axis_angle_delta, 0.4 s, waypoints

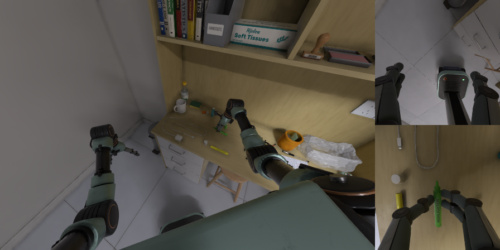R 591 -383 830, 12 17 -98, 73 -68 -3, 11, tips 0 -14 145, 12 14 146, -12 14 147. L 544 237 842, 0 0 -100, 0 -100 0, 126, tips 0 75 145, 12 -74 147, -12 -74 147. Camera 129 -22 1512, 62 -18 -76, -28 -96 0

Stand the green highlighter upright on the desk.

right position: -0.1 0.2 3.9; rotation: 0.75 -0.66 0.05 24.0; gripper: 0.0; thumb: 0.0 1.1 -0.5; index: 0.0 -0.8 -0.3; middle: 0.0 -0.9 -0.3
left position: 0.0 0.0 0.0; rotation: 0.01 -1.00 0.02 0.1
